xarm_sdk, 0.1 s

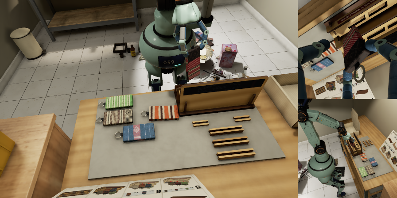R 306 19 228, 29 11 -95, 81 49 31, 67, tips 0 -42 147, 36 21 147, -35 21 147. Base. Camera 845 -143 612, -65 -1 -76, 9 99 -8
arm.set_servo_cartesian([306.4, 18.9, 228.3, 162.1, 3.3, 120.2])
arm.set_gripper_position(402)
arm.move_thumb(0.0, -41.7, 146.7)
arm.move_index(36.0, 21.4, 146.5)
arm.move_middle(-35.5, 21.0, 146.8)
base.move(0.0, 0.0, 0.0)

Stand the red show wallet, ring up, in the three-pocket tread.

arm.set_servo_cartesian([312.4, 39.3, 230.8, 161.1, 3.9, 113.0])
arm.set_gripper_position(311)
arm.move_thumb(0.0, -42.1, 146.8)
arm.move_index(32.0, 20.4, 146.5)
arm.move_middle(-32.5, 20.3, 146.0)
base.move(-0.1, 0.1, 0.0)
